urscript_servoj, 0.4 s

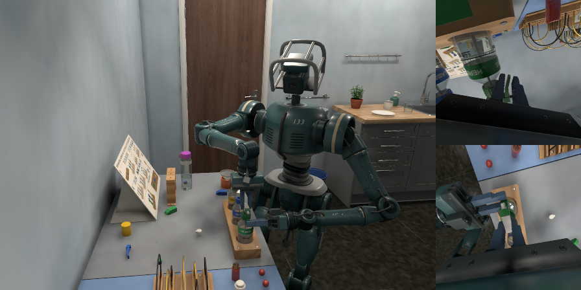R joints 89 6 -86 79 -92 94 28, 471 36 179, 0 0 -100, 69 -72 0, 15. L joints 19 42 -47 109 -22 0 -142, 499 69 130, 69 -72 -1, 65 62 44, 16. Torso joints 445. Base. Camera 1322 555 753, -75 -57 -33, -61 80 1
servoj([1.5582, 0.1118, -1.4987, 1.3751, -1.6001, 1.6361, 0.4954]) # right
rq_move(221) # right
servoj([0.3243, 0.7406, -0.8135, 1.9016, -0.3858, -0.0077, -2.4725]) # left
rq_move(218) # left
set_torso([0.445])
set_base([0.000, 0.000, 0.0000])

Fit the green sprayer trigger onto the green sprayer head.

servoj([1.5608, 0.1143, -1.4941, 1.3776, -1.5995, 1.6326, 0.5041]) # right
rq_move(182) # right
servoj([0.2331, 0.7918, -0.7496, 1.9622, -0.3960, 0.0220, -2.4726]) # left
rq_move(217) # left
set_base([0.000, 0.000, -0.0003])
